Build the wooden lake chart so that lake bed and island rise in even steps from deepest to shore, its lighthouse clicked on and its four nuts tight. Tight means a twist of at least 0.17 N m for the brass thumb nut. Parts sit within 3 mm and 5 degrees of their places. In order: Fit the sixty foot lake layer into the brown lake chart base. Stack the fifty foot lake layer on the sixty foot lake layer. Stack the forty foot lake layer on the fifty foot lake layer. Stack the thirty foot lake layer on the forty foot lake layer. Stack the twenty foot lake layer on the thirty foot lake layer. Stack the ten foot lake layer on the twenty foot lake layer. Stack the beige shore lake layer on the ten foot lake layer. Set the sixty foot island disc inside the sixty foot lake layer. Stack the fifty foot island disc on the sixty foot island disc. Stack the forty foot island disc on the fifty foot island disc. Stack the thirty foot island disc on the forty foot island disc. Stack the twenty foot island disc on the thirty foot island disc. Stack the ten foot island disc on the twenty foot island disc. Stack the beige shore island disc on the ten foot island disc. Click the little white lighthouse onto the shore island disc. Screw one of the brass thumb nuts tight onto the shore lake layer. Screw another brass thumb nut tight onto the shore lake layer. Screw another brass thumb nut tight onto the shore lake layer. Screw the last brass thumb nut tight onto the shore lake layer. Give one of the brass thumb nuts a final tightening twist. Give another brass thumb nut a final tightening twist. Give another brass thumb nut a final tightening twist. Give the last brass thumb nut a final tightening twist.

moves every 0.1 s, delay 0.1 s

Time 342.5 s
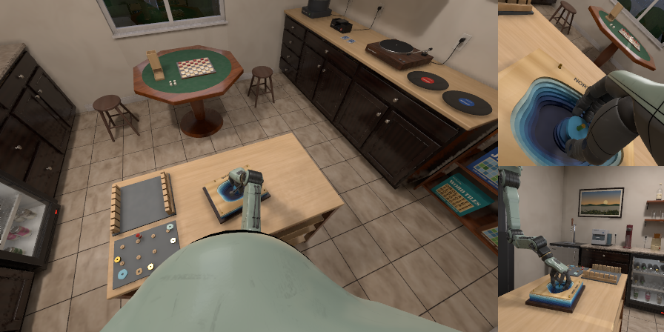C553 R484722378500600500450500587040t519524649i532582651m508584650r487552567e498663268

R500477500t500498500r500497508
R500483499t500501500i499503500r500497508
R500491500r500499506
R500497500r500500504
Rr500500503
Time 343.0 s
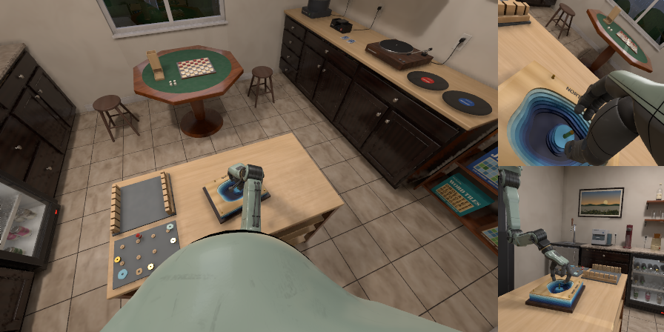C553 R484713378500600500450500587048t520522649i531590650m508589650r487548577e498663269

Rr500500502
hold
Rt500497501i499505501m500495497
Rt499486502i496517502m498479485
Rt500474501i494524501m499465462
Rt500472498i493528497m500472451
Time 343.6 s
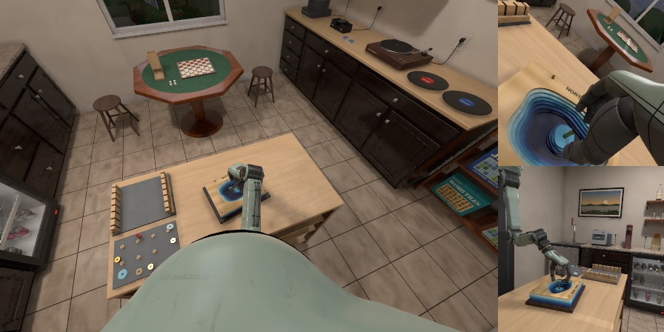C553 R484713378500600500450500587058t519508651i527606652m506566632r487548580e498663269

Rt501478497i493519496m502486459
Rm501497482
Rm500499493
Rm500500496
Rt500502501i500497501
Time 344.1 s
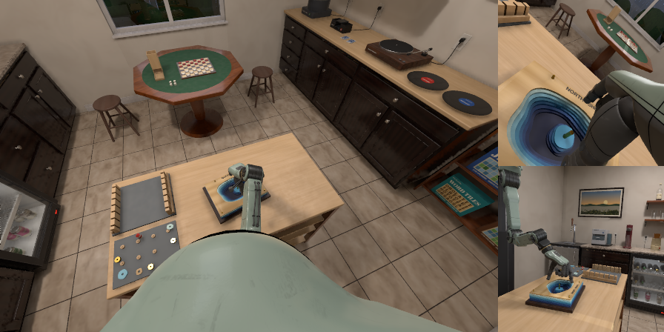C553 R484713378500600500450500587082t520487647i520625648m508552593r487548580e498663269

R497500498t500509501i500491501
R493501495500499500500t500512501i500488501
R485502488500498500500t500511501i499488501
R476503480500497500500t500507500i499490500
R469504473500496500500t500505499i500490500
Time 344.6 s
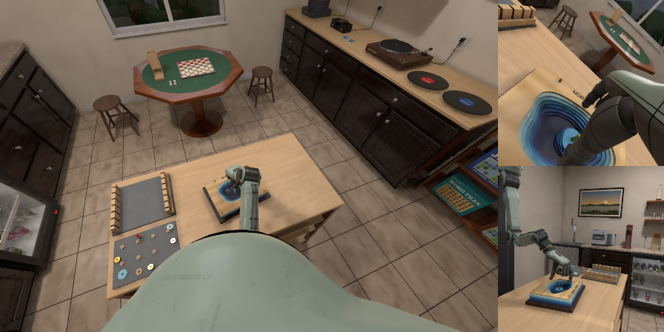C553 R479714374500600500448500586062t520500651i520611650m508552590r487548580e497663266

R463504468500496500500t500503498i500489494
R460504467500496500500t500506500i501489489
R460504467500495500500t500508499i502490484
R460504467500495501500t500509496i501497492
R460504467499495501500t500510489i501497492
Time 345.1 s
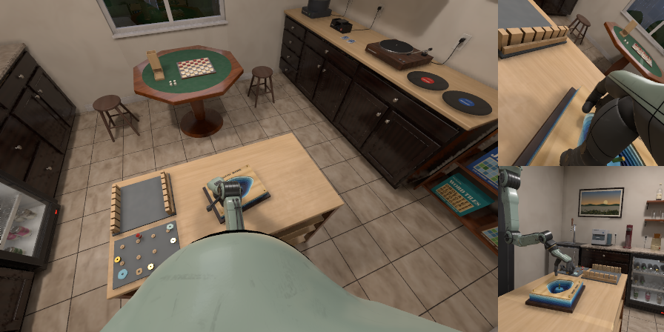C553 R456716355501600501441500581042t520511648i521592635m508552590r487548580e495666250

R460504467499495500500t501511483
R460504467500495501500t501509490i500497497
R460504466500495501500t499503502i501495497m500500498r500500498
R460504467500495501500t500499499i500500499m500501500r500500501
R460504467499495501500t500500497i500500499m500500501r500500501
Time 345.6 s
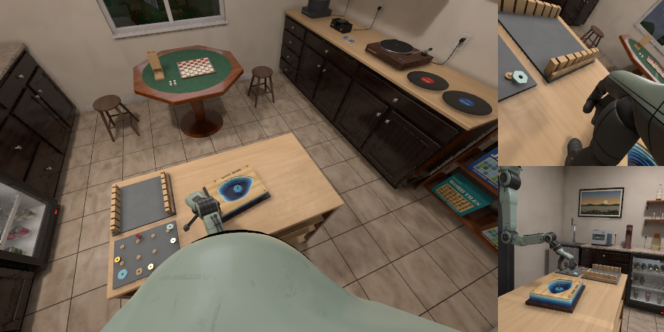C553 R436718339501600501434500575029t520521637i522587630m508552589r487548579e497666243

R460504467499496501500t502501491i500503500m500500501r500500501
R460503467500496501500t501501494i500501500
R460503467500495501500
R460504466499495501500t500500499
R460504467499495501500
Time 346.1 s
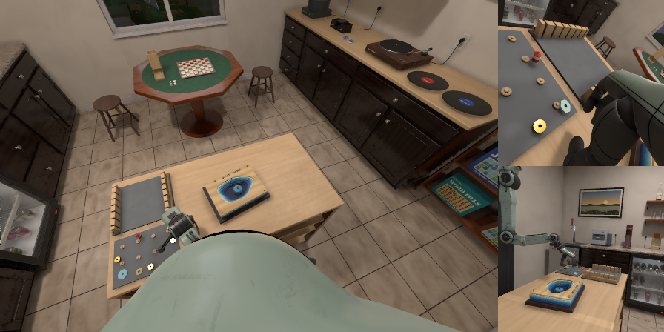C553 R413720321501600501428500569029t522522629i522590630m508553590r487548580e498666241

R459504467499495501500
R459503467499495500500
R460504467500495500500
R460503468500495501500
R460504467499495501500
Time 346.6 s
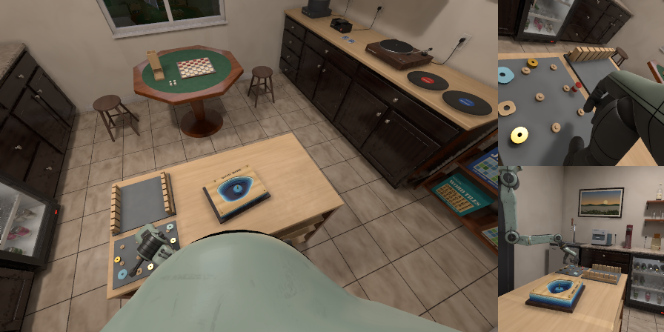C553 R391722302501600501422500563029t522522629i522590630m508553590r487548580e493666245

R460505467499495501500
R461506468499496501500
R462507469500496500500
R468507473500496500500
R475506479499497501500
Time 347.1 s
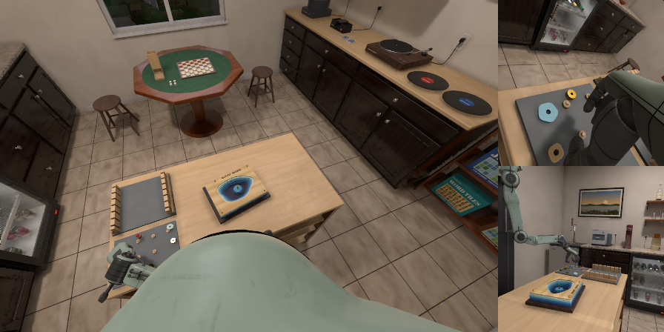C553 R369725285501600501417500556029t522522629i522590630m508553590r487548580e481664248

R485505487499498501500
R493503494
hold
hold
hold
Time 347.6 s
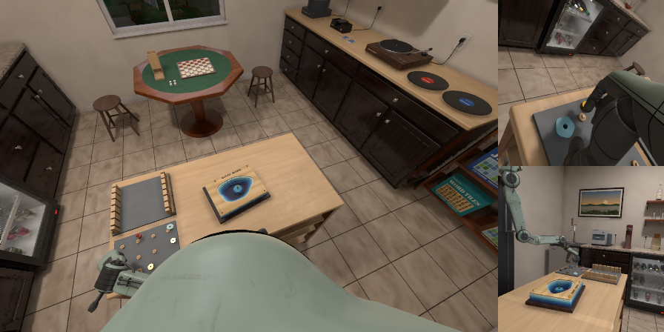C553 R363727280500600500416500554029t522522629i522590630m508553590r487548580e475663248

R500501500
R499504499
R497508497
R496513495
R496515494
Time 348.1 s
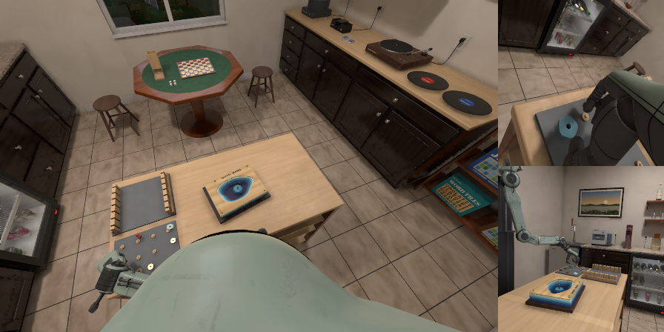C553 R362730279500600500416500554029t522522629i522590630m508553590r487548580e474663248

R497515496
R499513499
R501510500
R500506500
hold
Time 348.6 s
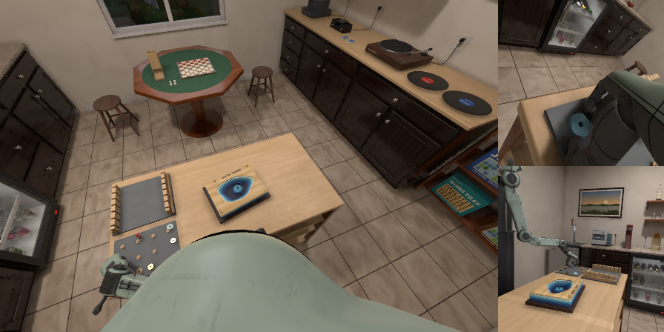C553 R361737278500600500416500554029t522522629i522589629m508553590r487548580e472663248

Ri500501501
hold
Ri500501502
Rt500502500i500500501
Rt500505500i500496501
hold
Rt500505500i500496501
Ri500496501
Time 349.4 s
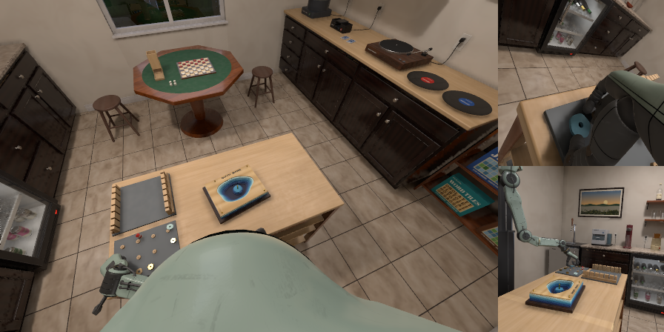C553 R361737278500600500416499554024t522526629i522586630m508553590r487548580e472663248

Rt500503500i500496501
Ri500495500
Rt500502500i500495500
Rt500498500i500500501
Rt501500500i500499500m500500498r500500499
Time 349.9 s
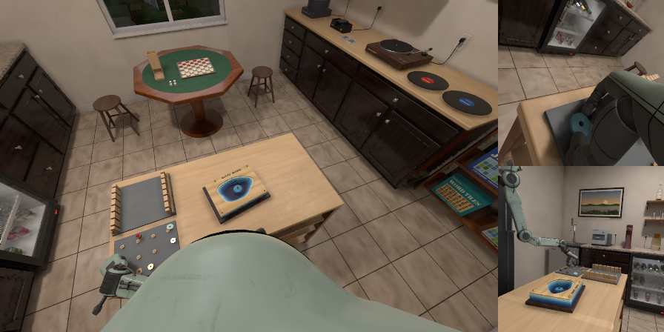C553 R361737278500600500416500554018t522530629i523581630m508553590r487548580e472663248

Rt501502499i500498499m500499496r500500496
R502501500
R502499500t500504499i500497500m500500496r500500496
R502495500m500500496r500500497
R503491502i501496500m500500496r500500497
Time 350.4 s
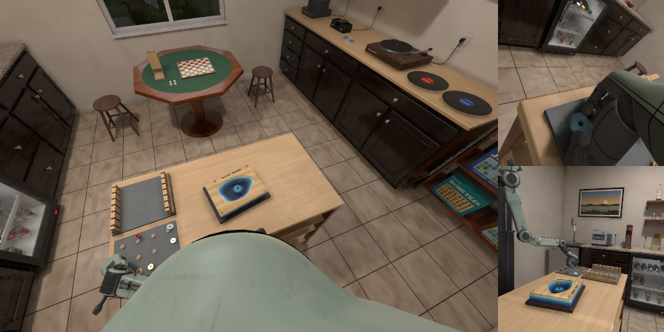C553 R362736278500600500416500554016t522531628i523581630m508552585r487548575e472663248

R508488507500501500500i501496499m500500496r500500497
R515487513500502500500t500503499m500500496r500501497
R526488522500503500500m500501497
R534489528500504500500m500501499r500502499
R538490531500505500500
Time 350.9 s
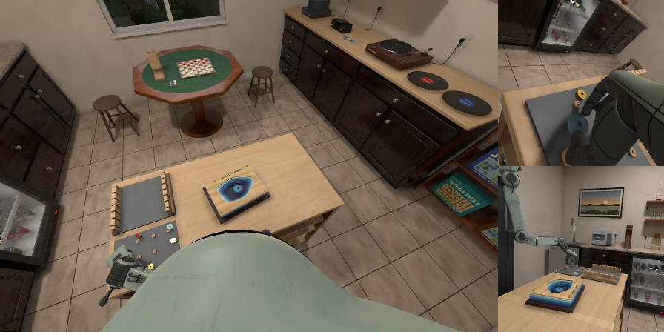C553 R371730285500600500418500557016t523531629i523580631m508553579r487549571e479664248

R538491533500505500500r500501499
R539491534501505499500t500503499i501495498
R539491533501506499500m500500499
R539492533500506500500r500500499
R540493533500505500500i500495498
